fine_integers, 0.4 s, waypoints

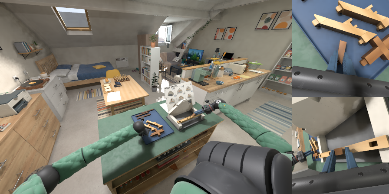R 424 -886 963, 57 49 -66, -15 -73 -67, 25. L 590 -381 880, 26 -42 -87, -85 -53 0, 15. Base. Camera 131 -64 1611, 68 -49 -54, -59 -81 0
42393,-88645,96311,-23465,4597,-6789,2534,59019,-38068,88012,24654,-13724,6507,1478,0,0,0

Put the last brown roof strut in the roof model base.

39484,-90470,100228,-23464,4596,-6788,2534,58706,-38373,94028,24188,-13663,6754,0,-6,0,0
